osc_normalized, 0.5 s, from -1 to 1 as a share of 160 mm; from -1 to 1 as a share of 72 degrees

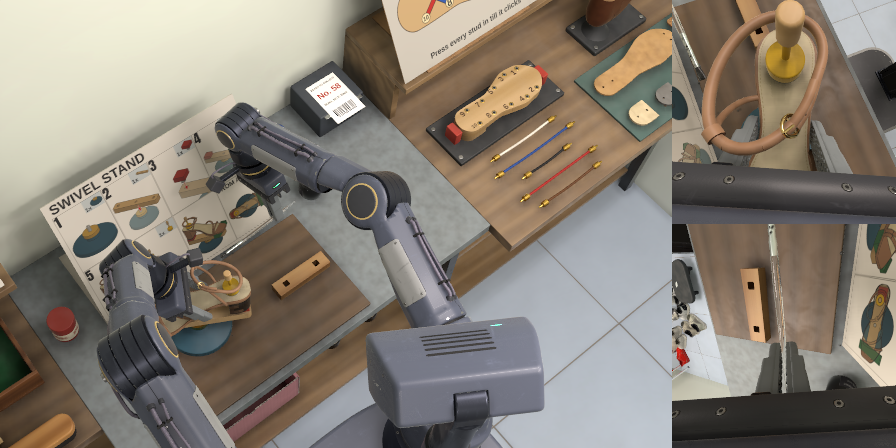R 596 -210 931, -39 -6 -92, 92 5 -39, 4. L 529 11 927, -23 -45 -87, -89 45 0, 52. Base. Camera -161 325 2590, 35 -32 -88, -62 -78 4

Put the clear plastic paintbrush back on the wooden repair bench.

[-0.018, 0.037, -0.012, 0.013, 0.009, -0.008, 1.00, 0.000, 0.000, 0.000, 0.000, 0.000, 0.000, 0.39, 0.000, 0.000, 0.000]
